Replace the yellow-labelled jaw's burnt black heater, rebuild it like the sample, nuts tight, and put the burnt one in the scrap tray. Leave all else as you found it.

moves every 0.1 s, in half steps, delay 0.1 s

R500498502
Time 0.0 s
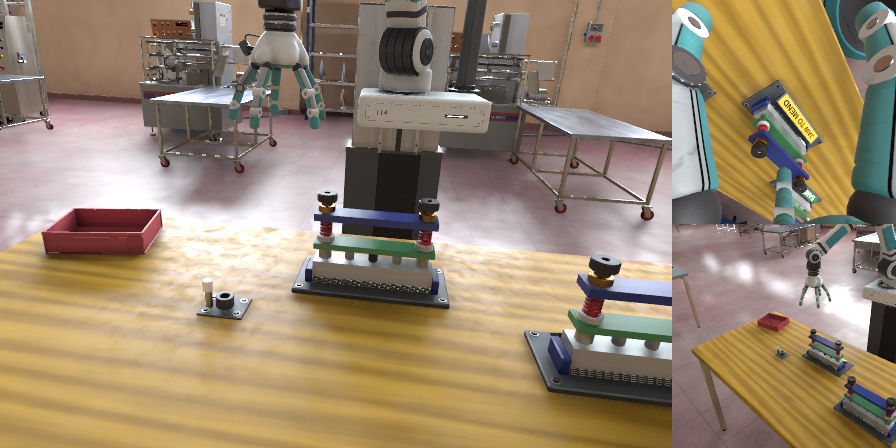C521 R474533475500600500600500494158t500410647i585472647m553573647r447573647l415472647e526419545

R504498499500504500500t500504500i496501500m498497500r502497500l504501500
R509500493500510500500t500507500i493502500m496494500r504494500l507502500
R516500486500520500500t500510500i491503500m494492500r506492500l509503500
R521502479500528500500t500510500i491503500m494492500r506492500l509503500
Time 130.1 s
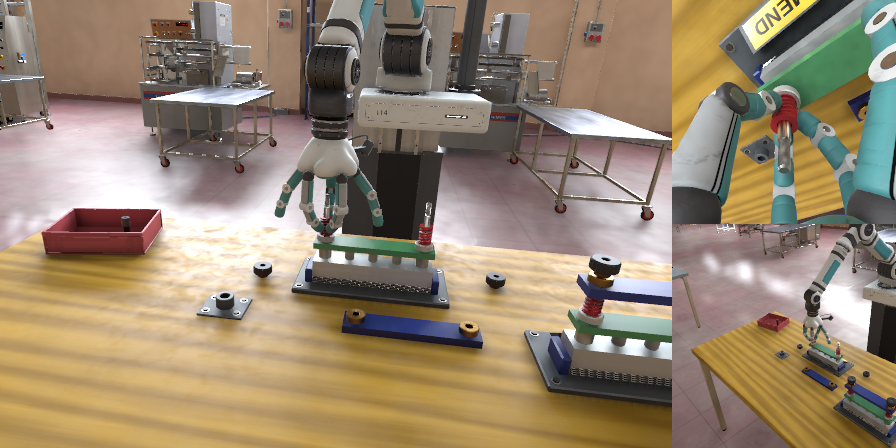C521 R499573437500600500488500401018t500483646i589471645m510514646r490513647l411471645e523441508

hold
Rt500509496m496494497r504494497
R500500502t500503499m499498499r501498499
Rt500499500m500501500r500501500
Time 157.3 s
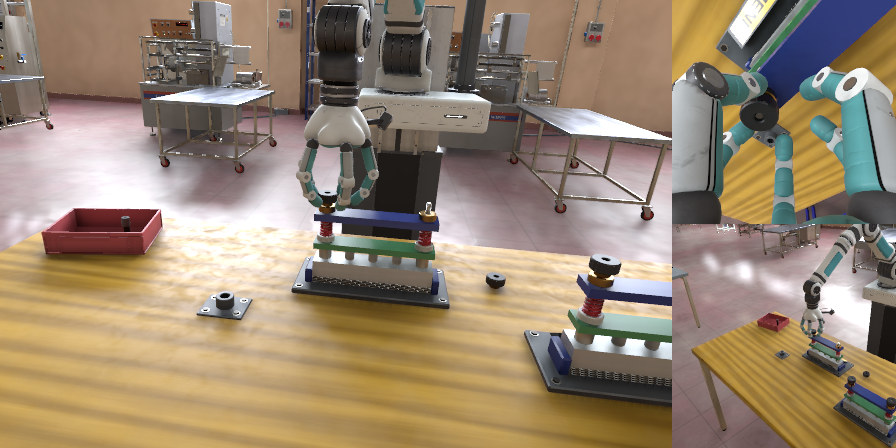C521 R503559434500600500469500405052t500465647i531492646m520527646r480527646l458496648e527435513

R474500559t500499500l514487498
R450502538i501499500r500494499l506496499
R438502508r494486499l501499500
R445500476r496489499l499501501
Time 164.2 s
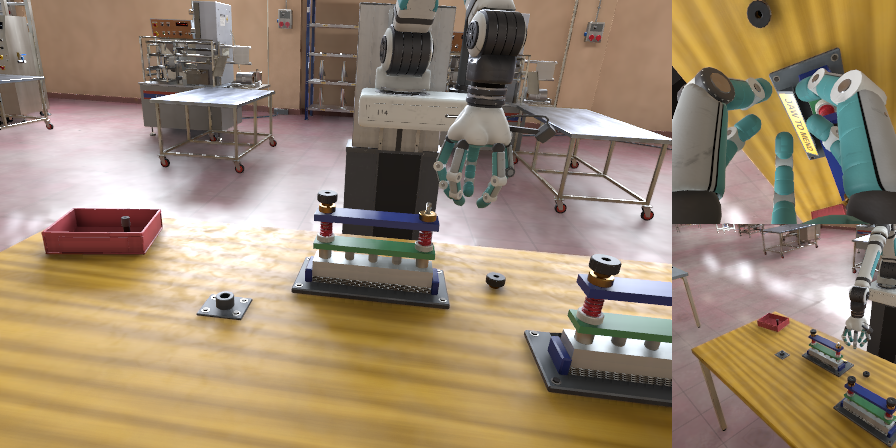C521 R562559440500600501401500483044t500470647i529491647m518524646r483524646l471491646e551431517

R558564504498462498500
R546572504500462498500
R534576503500464498500
R522566503498470498500
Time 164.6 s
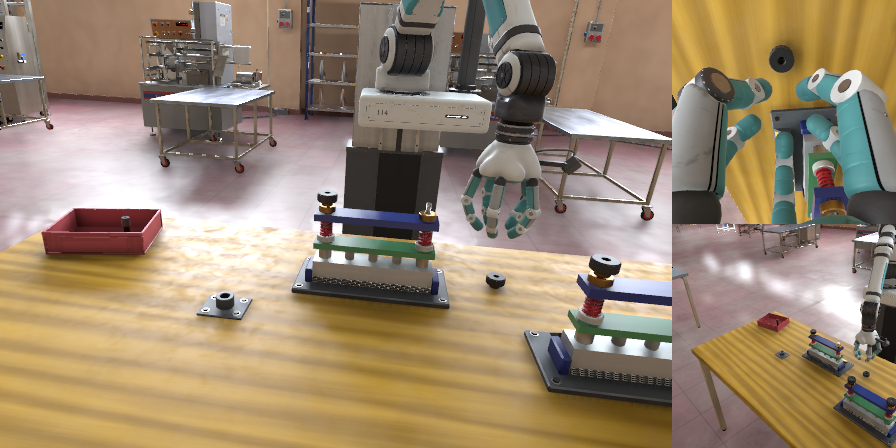C521 R575574440500600500410500455044t500470647i529491647m518524646r483524646l471491646e558438509

R510548503498478500500
R502528502500486500500
R498510502
hold
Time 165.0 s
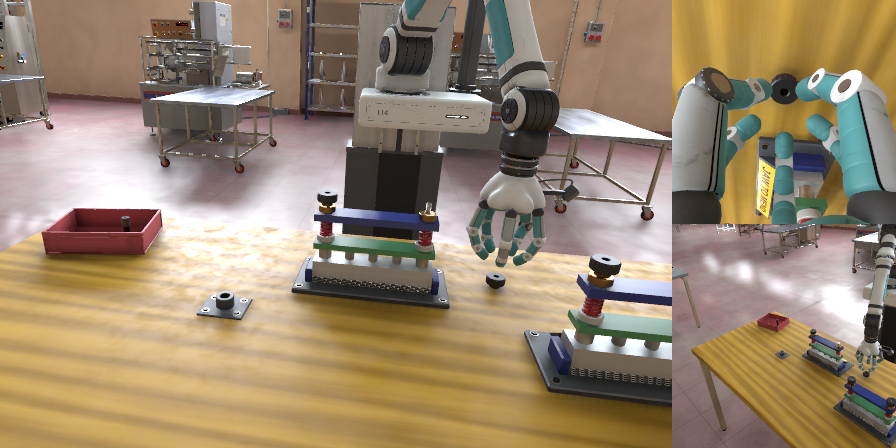C521 R578585440500600501420500440044t500470647i529491647m518524646r483524646l471491646e561444504

hold
hold
hold
R498512502
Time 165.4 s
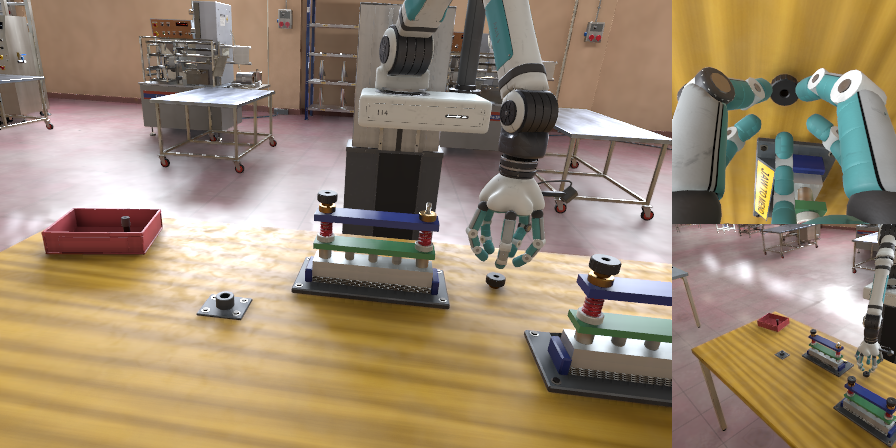C521 R578586440500600501420500440044t500470647i529491647m518524646r483524646l471491646e561445504

R498528502
R498538502
R498540502
R498532500498500500500
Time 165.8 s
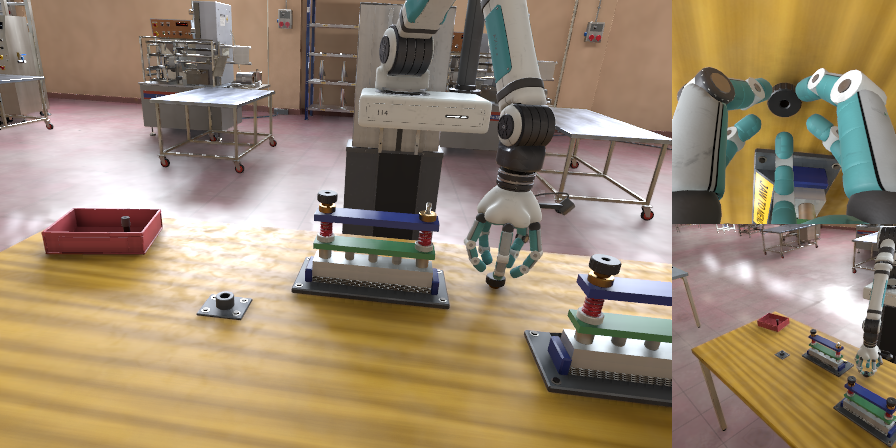C521 R578592440500600501420500440044t500470647i529491647m518524646r483524646l471491646e562448501

R498522502
R500510502
hold
hold
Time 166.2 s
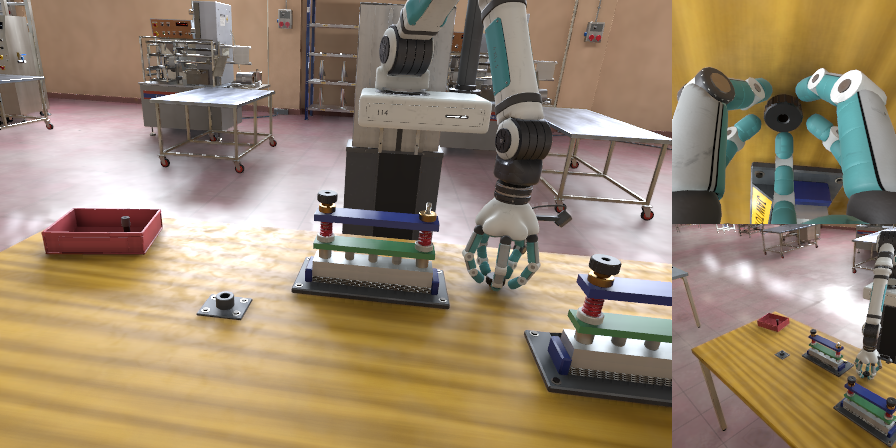C521 R578597440500600500420500440044t500470647i529491647m518524646r483524646l471491646e562451499

hold
R497498504t500504500i496501500m498498500r501497500l503501500
R495500503t500505500i495502500m497496500r502496500l504501500
Rt500505500i495502500l504501500
Rt500505500i495502500m497496500r503496500l504501500
Rt500505500i495502500m497496500r503496500l504501500
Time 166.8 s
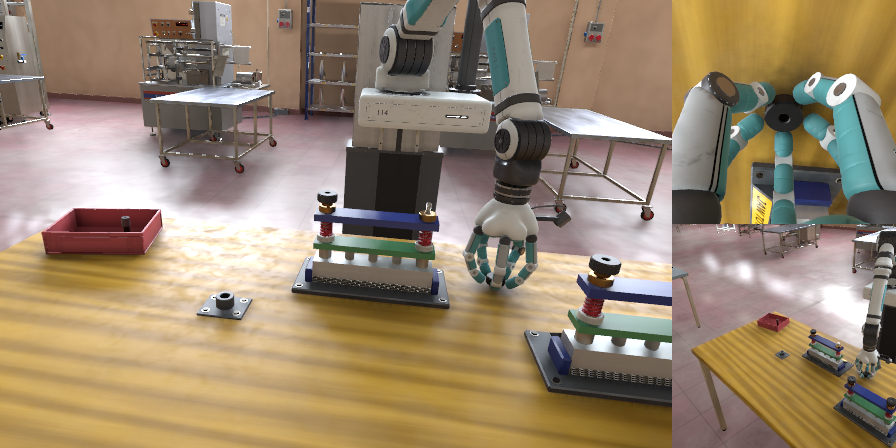C521 R578597440500600500420500440036t500474647i524492647m515521646r484521646l474492646e562451499

Rt500505500i495501500m497496500l504501500
Rt500501500i499500500m500499500r501500500l505502500
Rt500502499i497500499m499498499r501499499l501500500
Rt500507496i490503495m494492495r506492495l508503496
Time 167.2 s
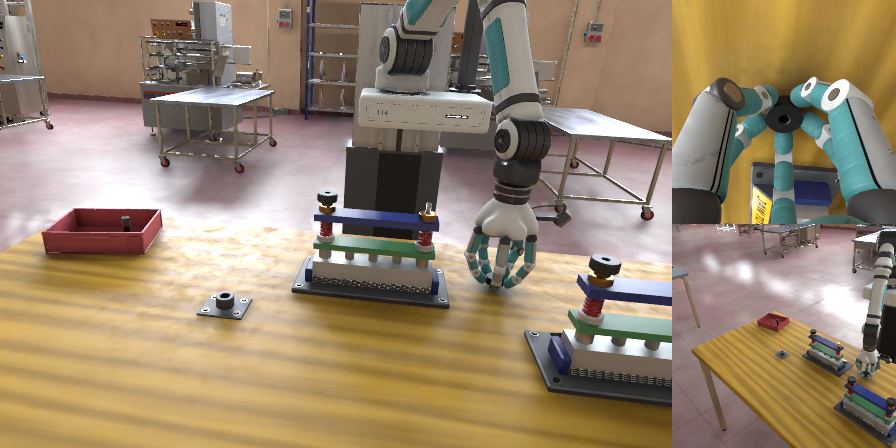C521 R578597440500600500420500440031t500478648i522493648m514519647r486520647l478493647e562451499

R500494502t500513494i483505491m489486491r510486492l514504492
R500474502t500515492i479507488m487483489r513482489l519506489
R498452502500498500500
R496446501500484500500
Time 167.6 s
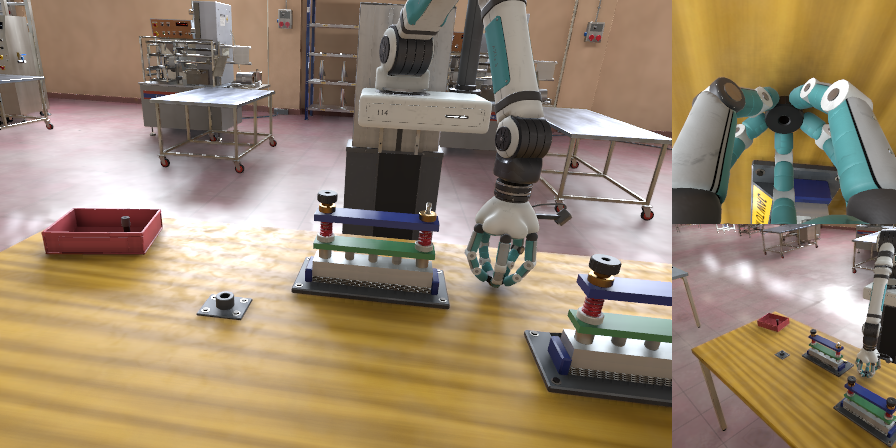C521 R578595440500600500420500440028t500479647i520494647m513518646r486518646l479493646e562450500

R494450501500472500500
R492452499500466500500
R488452498500462500500
R484452500500462500500
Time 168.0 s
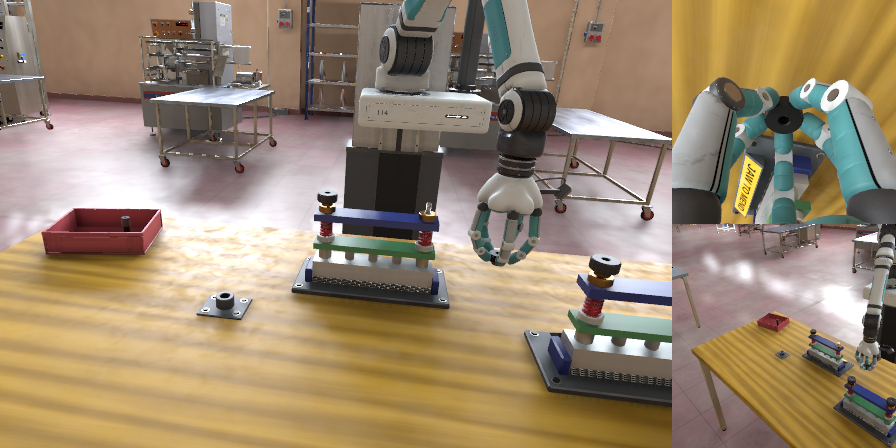C521 R577584440500600500432500427028t500479646i520494647m513518646r486518646l479493646e560443505

R480452499500462500500
R478454497500462500500
R476456497502464500500
R472458496500464500500
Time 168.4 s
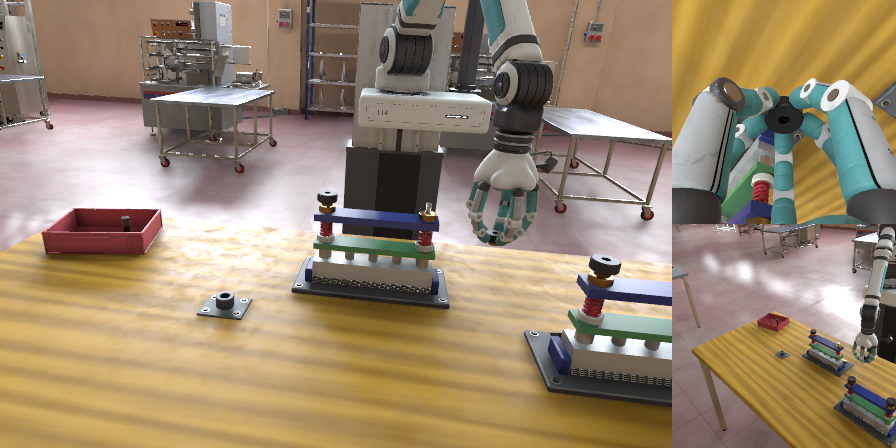C521 R573574439500600500456500410028t500479646i520494647m513518646r486518646l479493646e557438509

R468460496500462500500
R466462495500462500500
R466464495500464500500
R465466493500464500500
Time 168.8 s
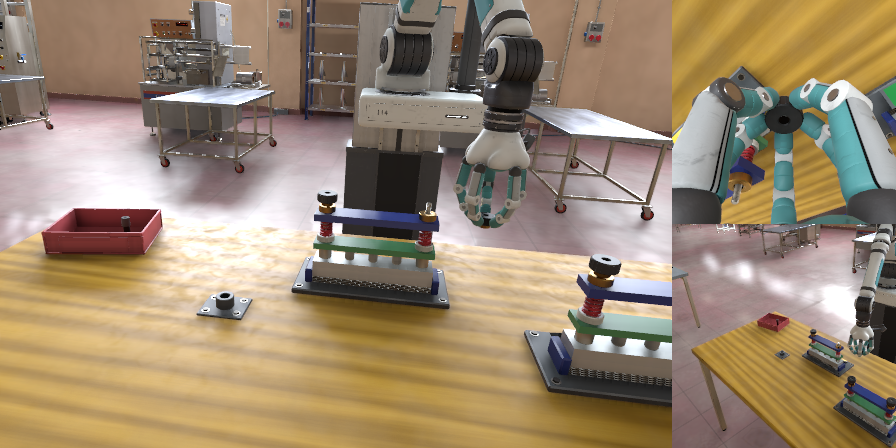C521 R567566438500600500483500402028t500479646i520494647m513518646r486518646l479493646e553434513

R462468495500462500500
R460468495500462500500
R460470495500464500500
R459472492500464500500
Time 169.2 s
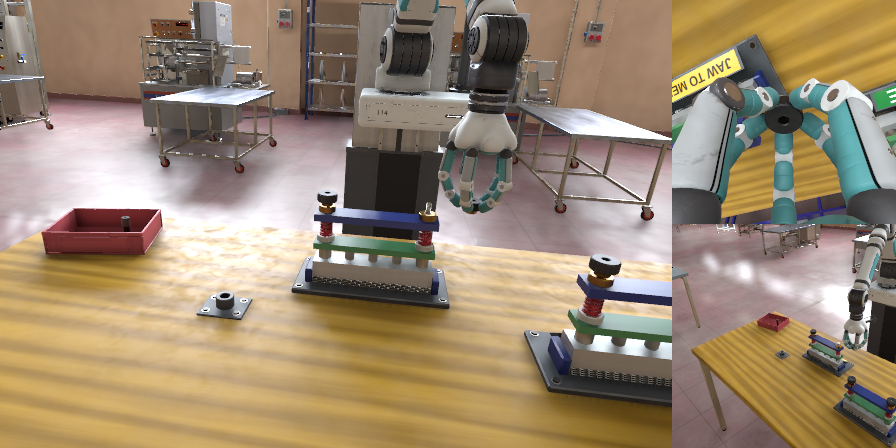C521 R559559436500600500511500401028t500479646i520494647m513518646r486518646l479493646e550432515

R457474492500462502500
R456476494500462502500
R456480494500462500500m489483490l518507490
R456486494500464500500
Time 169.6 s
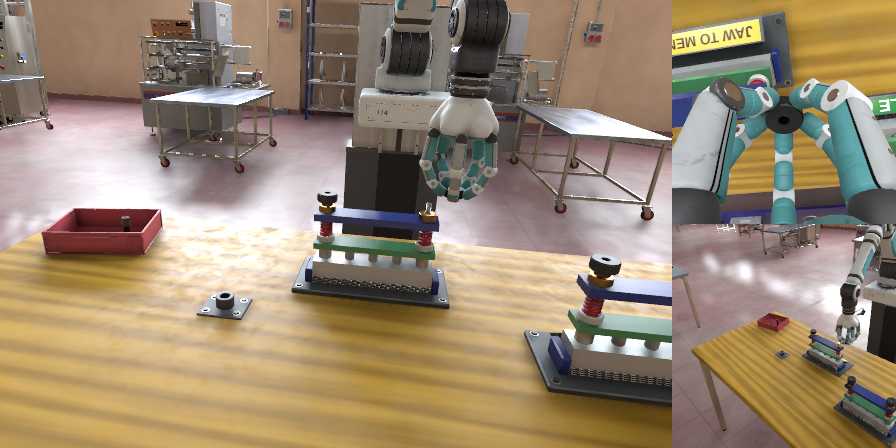C521 R550553434500600500538500408028t500479646i520494647m513518646r486518646l479493646e546430517

R456492494500468500500
R468500496500474500500
R482506498500484500500
R492504501500492502500
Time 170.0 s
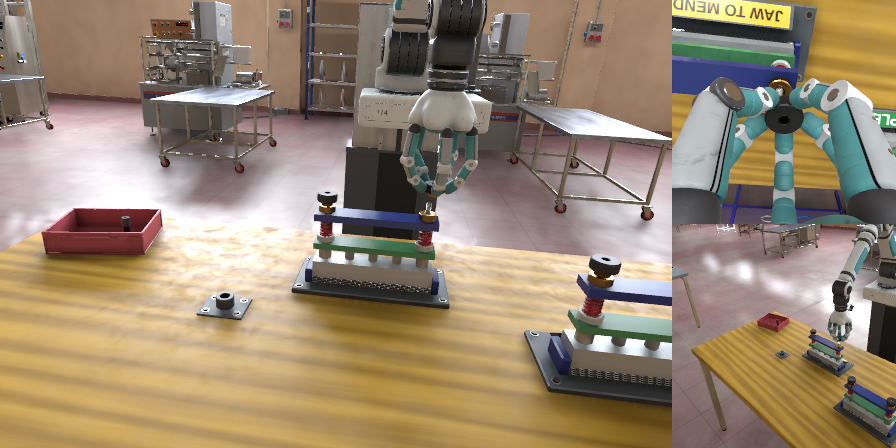C521 R542552433500600500559500420028t500479646i520494647m513518646r487518646l479493646e543431516

hold
hold
R500498502
hold
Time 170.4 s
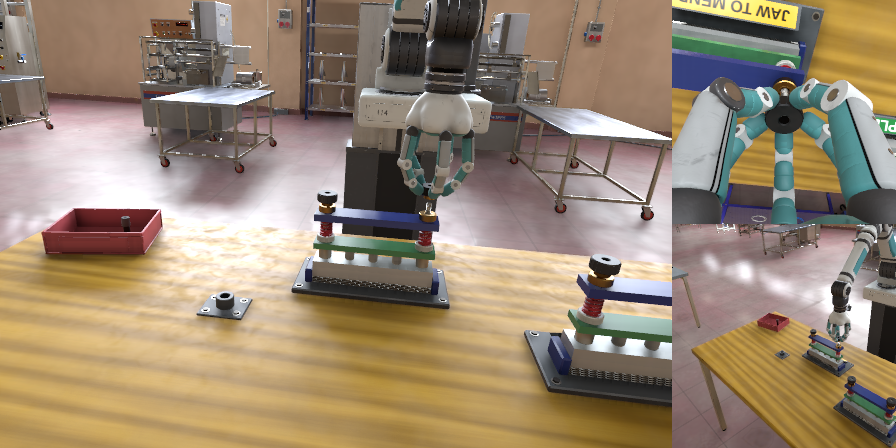C521 R541553432499600500562500422028t500479646i520494647m513518646r487518646l479493646e543431516

R500500502
R497504504500500498500
R497512504
R497518504
R499520504
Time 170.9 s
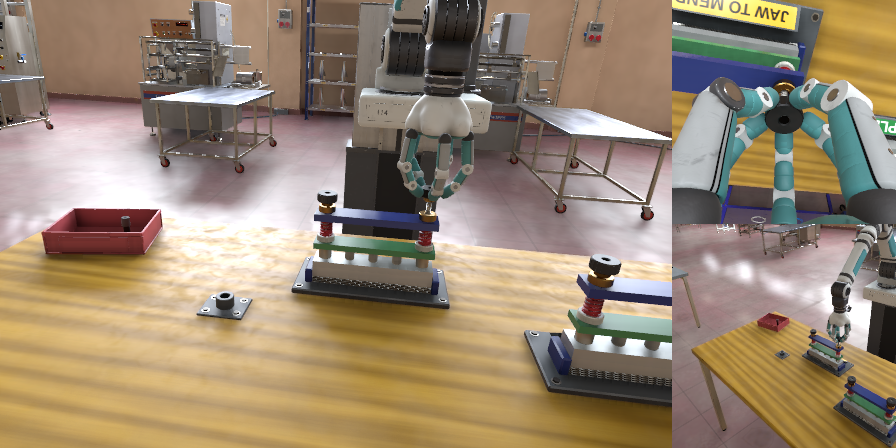C521 R541554433500600500562500422028t500479646i520494647m513518646r487518646l479493646e542432515

R500518502500506500500
R498510502500538500500
R498502500498572500500
R498498502498588500500
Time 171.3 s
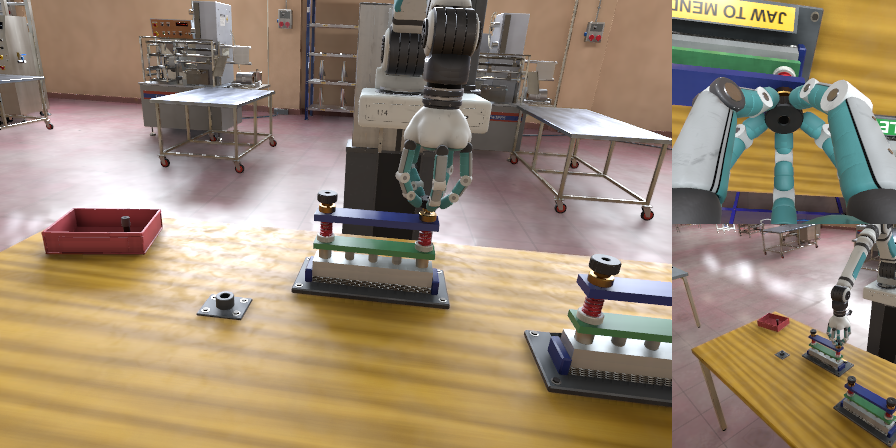C521 R541558432500600501553500415028t500479646i520494647m513518646r487518646l479493646e542433513

R498498500500586500500t500514493i481508489m488484489r511483489l518507489
R498500500500554500500
hold
R498498502500502500500
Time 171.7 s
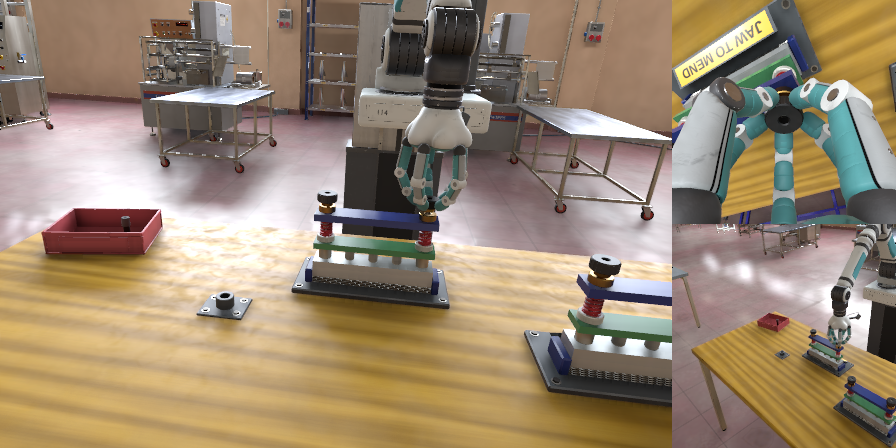C521 R542558432500600500500500400027t500479646i520494647m513517646r487518646l479493646e542433513

hold
R498498502500500500500t500510495i485506492m490488492r509487492l514505492
R498498502500502500500t500504499i495502498m497496498r503496498l505502498
R498500502500504500500t500499500i501500500m501500500r500501500l499500500
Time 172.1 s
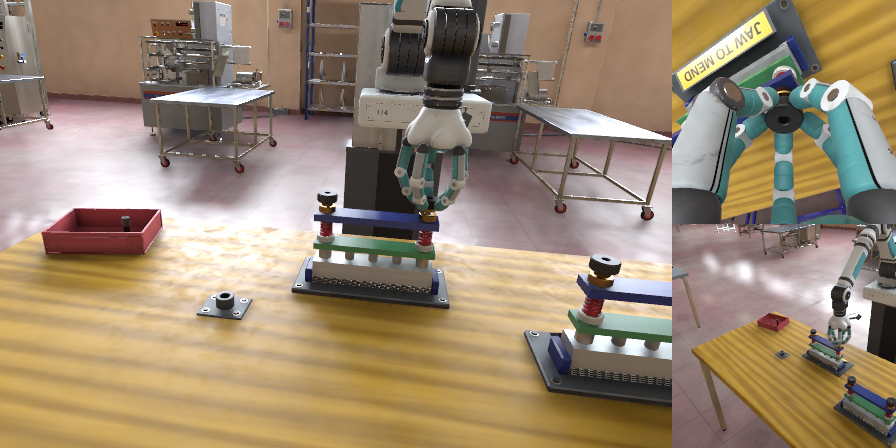C521 R542558432500600500498500400028t500479647i520494647m513518646r486518646l479493646e542433513

hold
Rm500501500r499500500
Rt500499500i500500499m500501500r499500500l499500500
Rt500497500i502499500m501502500r498502500l497499500
Rt500493500i508498500m504506500r496506500l493498500
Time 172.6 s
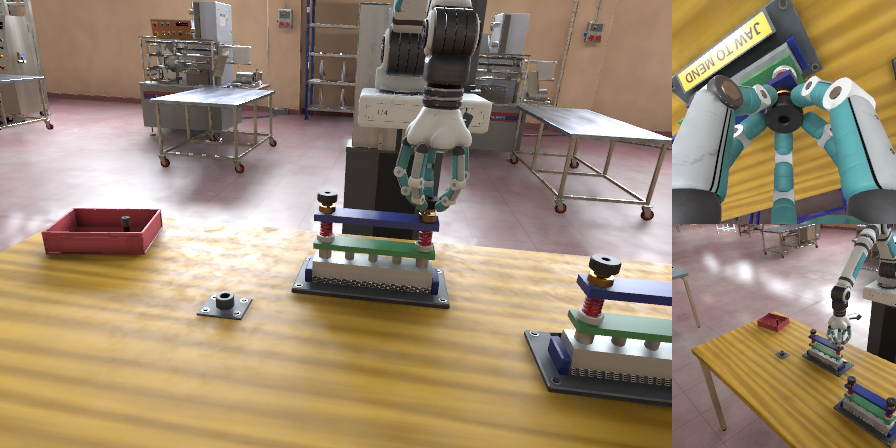C521 R541558432500600500496500400032t500477647i522493647m514519647r485520647l477492646e542433513

R496498501t500490500i511496500m505508500r494508500l490497500
R488496502500498500500i509497500l492498500
R480496499500496500500i505498500r498503500l496499500
R484496486
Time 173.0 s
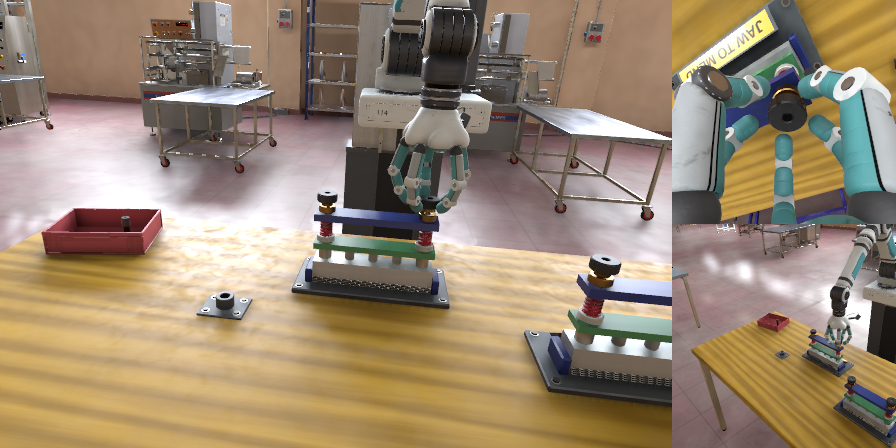C521 R540558432500600500497500400050t500467647i532490647m519526647r480527647l468490646e542433513

R498498471m501501500
R522498475i499501500
R540498489i498502499
R543498512t500505498
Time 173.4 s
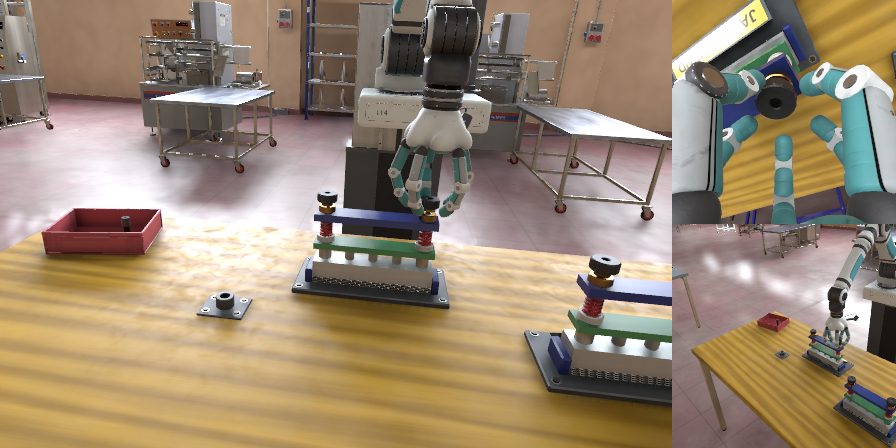C521 R542558428500600501498501400056t500461648i533489647m520528647r480527647l468490646e542436510

R532500535498500500500t500507498
R507500551t500503499
R486500555t500500501l509498499
R463500535t500499500l508498499
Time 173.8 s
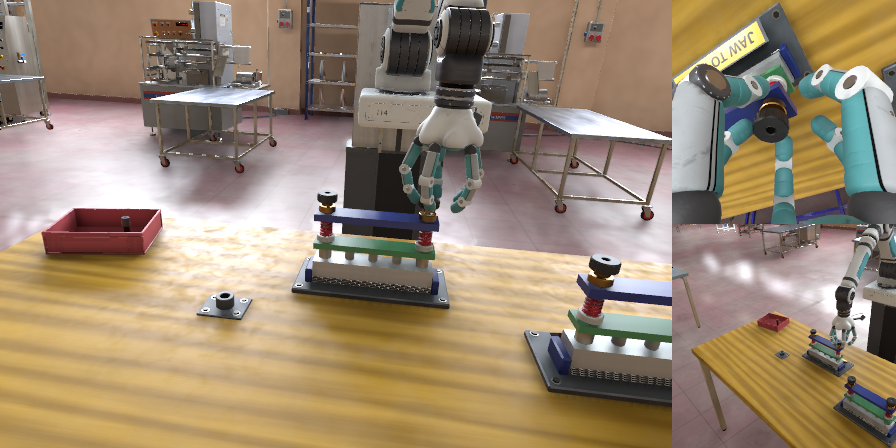C521 R546558434499600500498500400053t500467646i532490646m520528647r480531647l464490647e544432514

R447502517r500493499l502499500
R447502491r501491498
R456500466m495499499
R485502451m491495498r500499500
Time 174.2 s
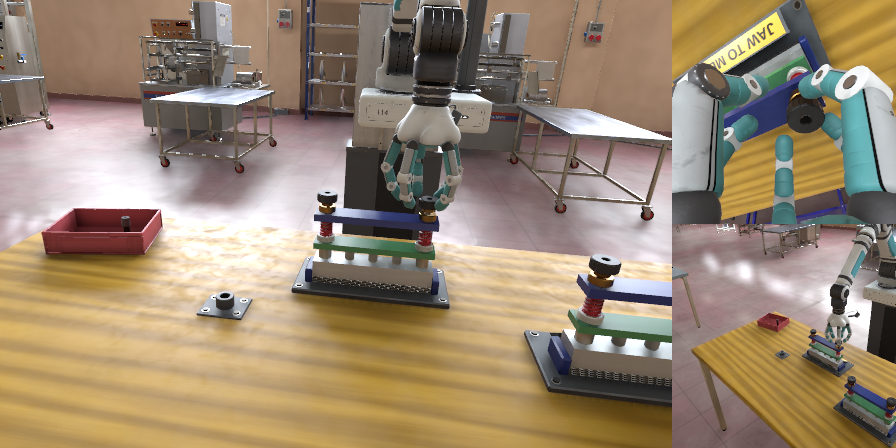C521 R537558435500600500499500400056t500466646i532490646m527531648r480527646l468490647e541431516

R515500448m495497499
R542500461m499499500r500501500
R554502487i492508498
R556500518t500508499i497503500
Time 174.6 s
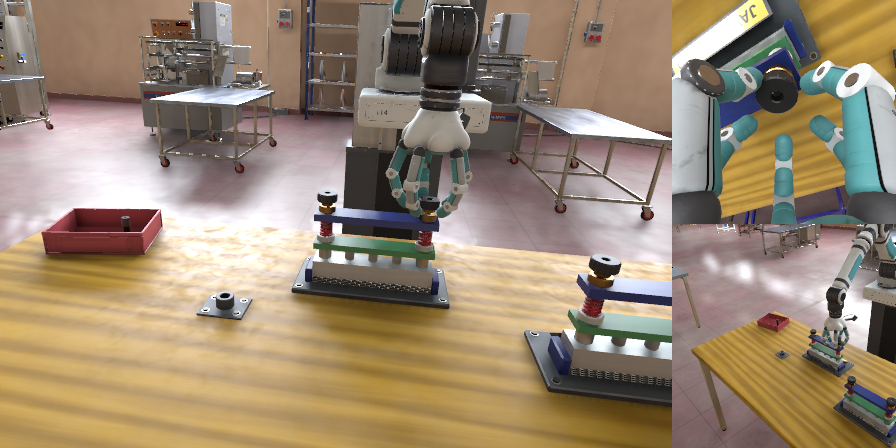C521 R541558427500600501499501400057t500457648i533489647m519527647r480527646l468489647e542436509

R541500542t500511498i500501500
R510500560t500504499i499500500m499498500r501499500l506499499
R485500565i501499500m501500500r500500501l510497498
R458500541t500499500l510498498
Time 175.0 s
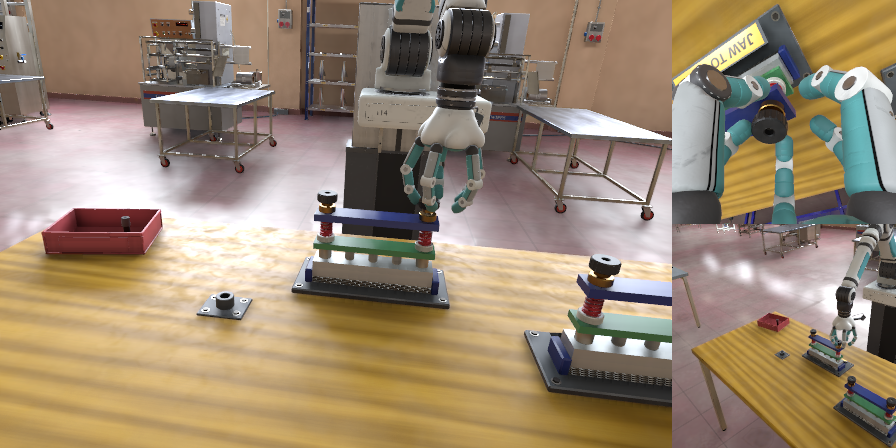C521 R546558435499600500499500400053t500467646i531490646m519527647r481532647l464491647e545432514

R441502518m501501500r501492498l503499499
R443502488t500499500m500501500r502488497l500499500
R457502460m494499499r500494498
R485504447m488497498r499498500
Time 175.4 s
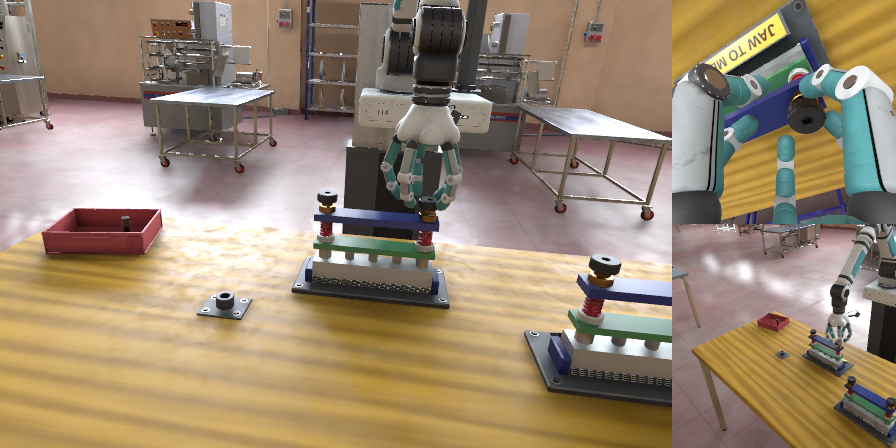C521 R537558435500600500499500400057t500466646i532490646m529531648r481528646l468490646e541431516

R516500446m492497498
R542500461i493507499m498499499
R554502487i492508498m501500500r500501500
R556500518i497503499
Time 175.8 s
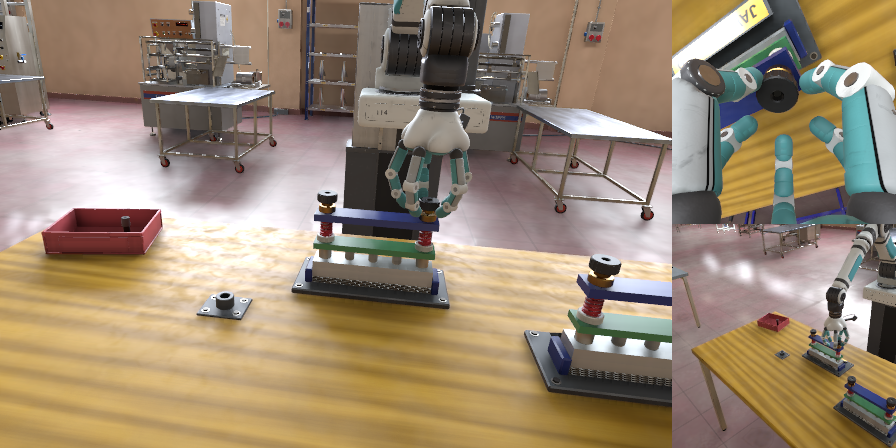C521 R541558427500600502499502400057t500458648i533487647m519527646r480527646l468490646e542436509

R541500542t500510498i500502500
R510500560
R485500563t500501500l511494499
R458500541r500499500l510496498
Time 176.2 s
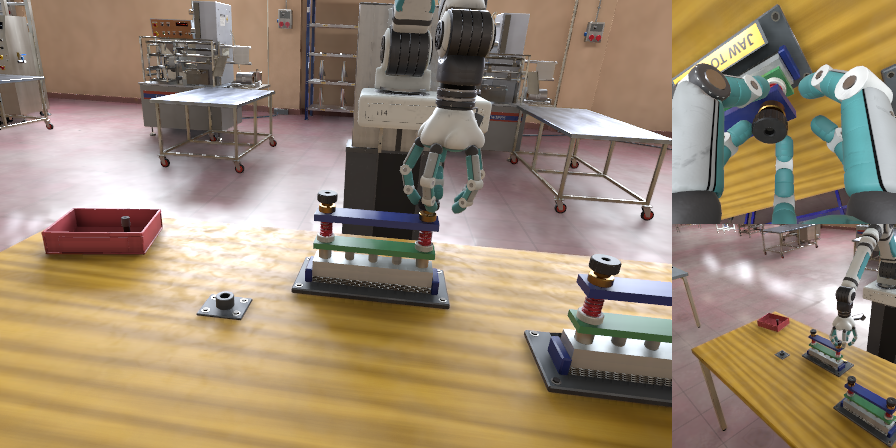C521 R546558435499600500499500400054t500467646i532490646m520528646r480533647l463491647e545432514

R441502518r501491499l503499500
R443502488t500499500r503488498
R459500460m494498499r501495499
R490502454m490494499r499498500l499501500
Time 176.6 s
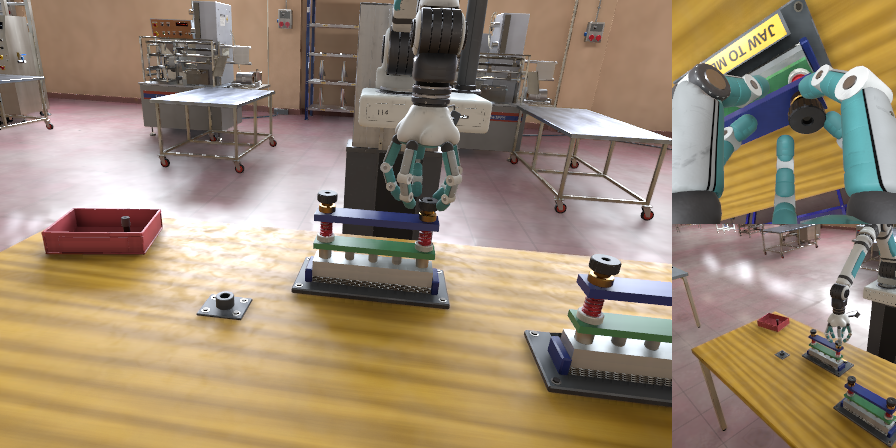C521 R537558435500600500499500400057t500466646i532490646m529531648r481528646l468489647e541431516

R520500460m492496499r499500500
R520500472i496506499m497499500
Ri495507499m499501500
R500498500i497504499
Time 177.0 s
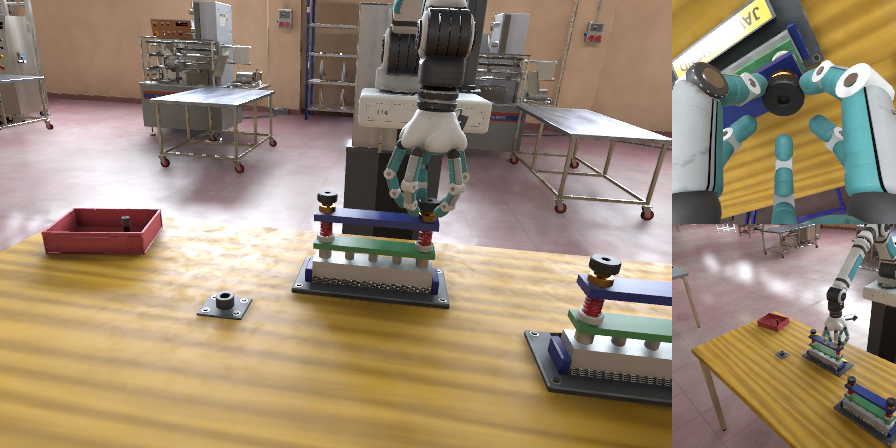C521 R539559428500600501498501400052t500464647i534487647m519527646r480527646l467490647e541436510

Ri497504499m501501500
Rt500503500
R504498499i497503499
R523498491
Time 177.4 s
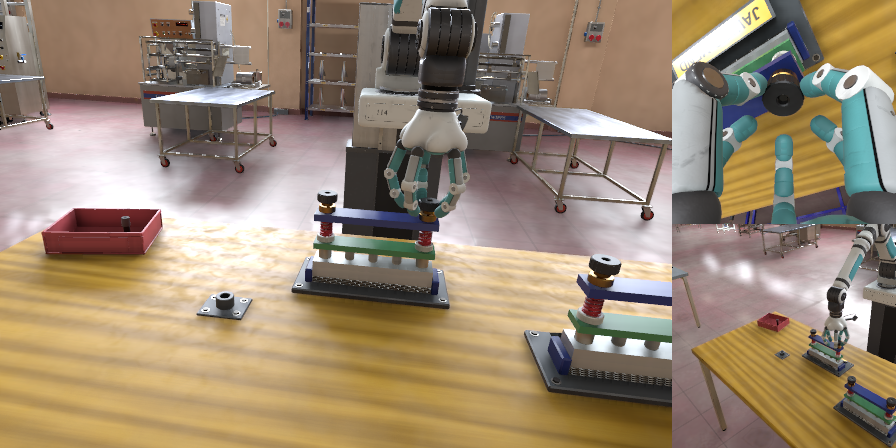C521 R539559429500600501498501400053t500464647i533490647m520527647r480527646l467489647e541436510

R542498488t500504499i498501499
R547500509i501498500
R535500537t500509498
R510500560t500504499l506499499
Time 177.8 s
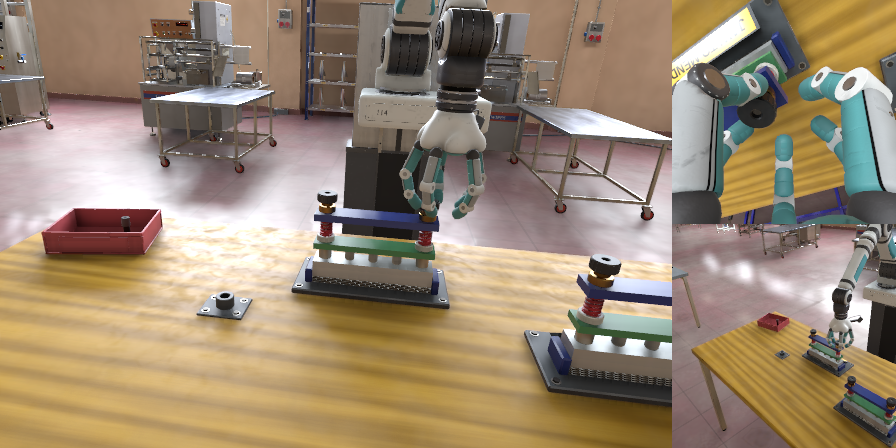C521 R546558429499600500498500400052t500466647i531491646m520528647r480527646l459493648e544436510

R485500563t500499500l511498498
R458500541l511498498
R439502518r501492498l503499499
R443502488t500499500r501487498l500499500
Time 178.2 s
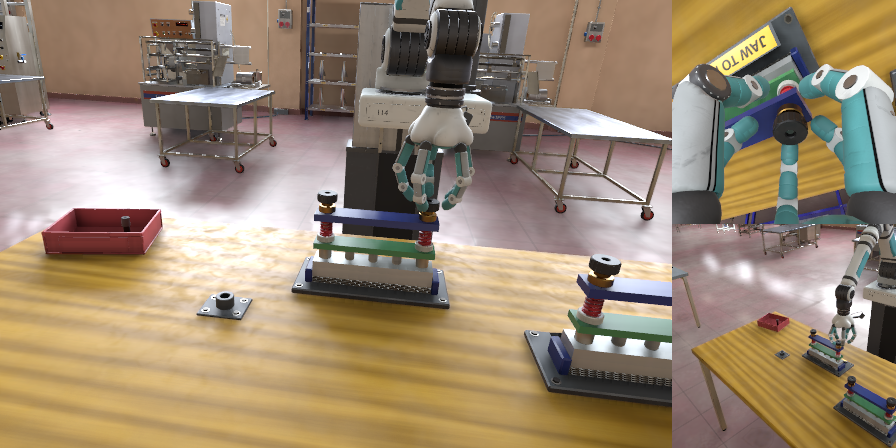C521 R542559438500600500499500400057t500467646i532490646m521528647r480535648l469490646e543430517

R457500460m494498499r500494499
R483502445m487497498r499498500
R514500445m489497498
R542500459i496511500m497500500
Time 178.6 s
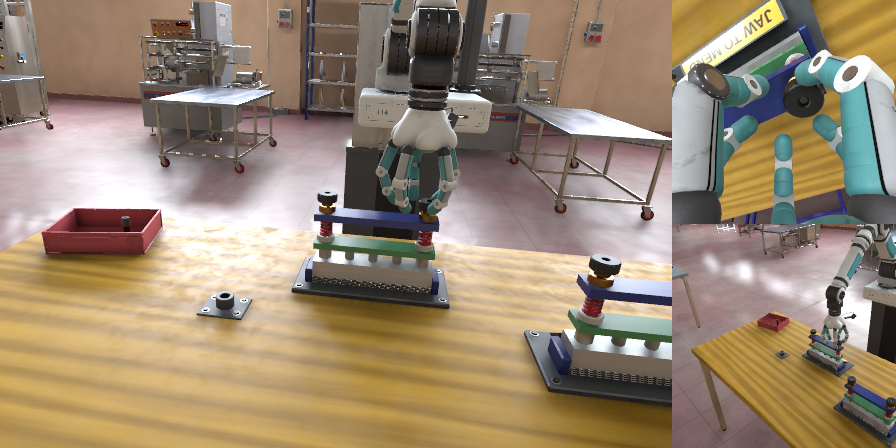C521 R536559430500600501499501400052t500466646i535475647m521527646r480526646l468490646e540434512

R557500482i496518499
R560500516i496510499
R553500540t500509498i499502499m501500500
R516498557i500498500m501500500l501499500
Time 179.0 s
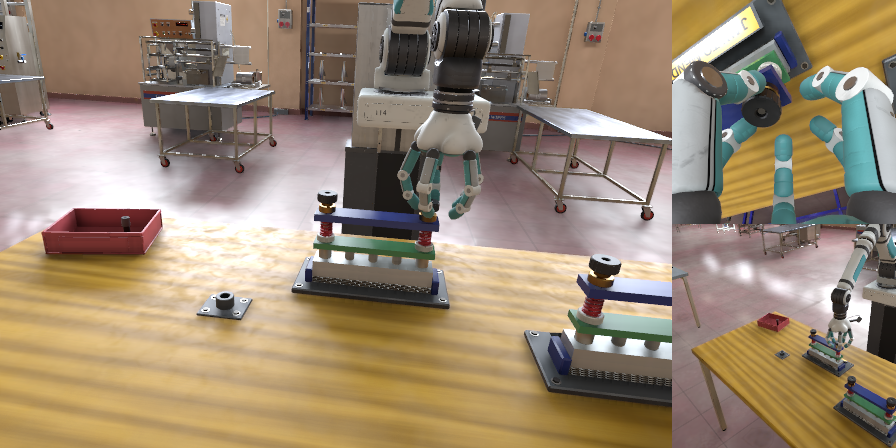C521 R546559429500600500499500400053t500464647i532492646m519527647r480527646l462493647e544436510

R485500565t500501500l510493499
R457500551l514485499
R440500522r500494499l507494499
R439502490r492485499l501499500
